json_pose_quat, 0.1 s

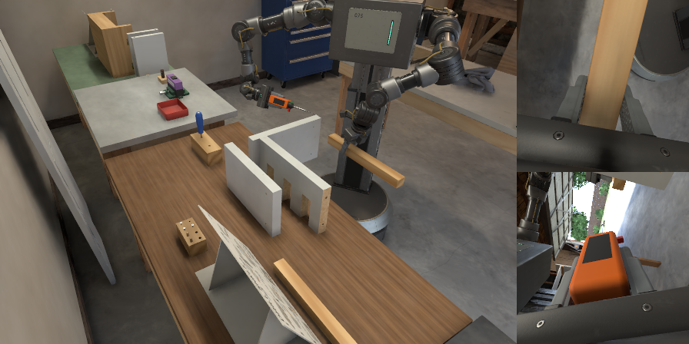R 248 -361 147, 24 97 -1, 41 -11 -90, 42. L 475 34 112, -18 -28 -94, -84 54 0, 38. Base. Camera 1802 257 937, -73 -35 -59, -43 90 -1
{"right": {"position": [0.248, -0.361, 0.147], "rotation": [0.662, -0.707, -0.072, -0.236], "gripper": 0.042}, "left": {"position": [0.475, 0.034, 0.112], "rotation": [0.150, 0.473, -0.865, 0.081], "gripper": 0.038}, "base": [0.000, 0.000, 0.000]}

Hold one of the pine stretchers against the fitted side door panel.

{"right": {"position": [0.255, -0.351, 0.129], "rotation": [0.684, -0.692, 0.051, -0.226], "gripper": 0.032}, "left": {"position": [0.475, 0.034, 0.113], "rotation": [0.147, 0.473, -0.865, 0.080], "gripper": 0.028}}
